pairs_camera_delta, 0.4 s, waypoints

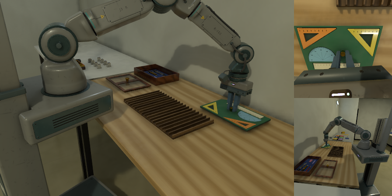R 348 39 916, 0 91 40, -61 -32 72, 14. Base. Camera 437, 0 -91 -41

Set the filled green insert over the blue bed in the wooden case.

position x=-25 y=-60 z=+1 rotation rx=+0.1 ry=-13.0 rz=-5.8 grip=-6 | base forward=+0 left=+0 turn_left=+0.0
